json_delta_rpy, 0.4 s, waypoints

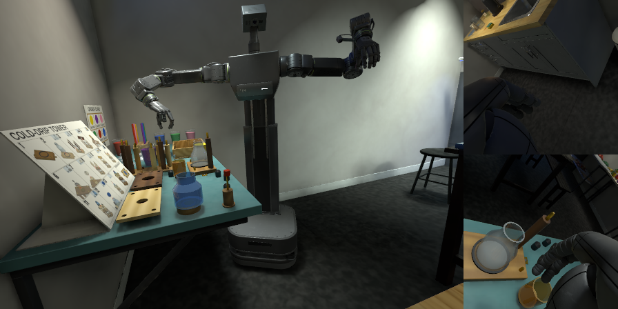R 440 -377 953, 0 0 -100, 17 99 1, 38, tips 12 14 105, 20 64 105, 5 65 105, -9 33 56, -18 33 50. L 353 444 1129, 0 0 -100, -100 0 0, 81, tips 13 10 103, 18 -89 104, 3 -90 105, -11 -90 102, -24 -88 86. Base. Camera 1310 140 1032, -94 -23 -24, -22 97 -7

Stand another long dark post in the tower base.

{"right": {"position": {"x": -4.5, "y": -46.0, "z": -15.4}, "rotation": {"roll": -0.5, "pitch": 0.1, "yaw": 3.6}, "thumb": {"thumb_x": 0.1, "thumb_y": -0.6, "thumb_z": 0.0}, "middle": {"middle_x": 0.0, "middle_y": 0.1, "middle_z": 0.0}, "ring": {"ring_x": -0.1, "ring_y": 0.4, "ring_z": -0.6}, "little": {"little_x": -0.1, "little_y": 0.1, "little_z": -0.5}}, "left": {"position": {"x": -0.1, "y": 0.4, "z": -0.1}}}
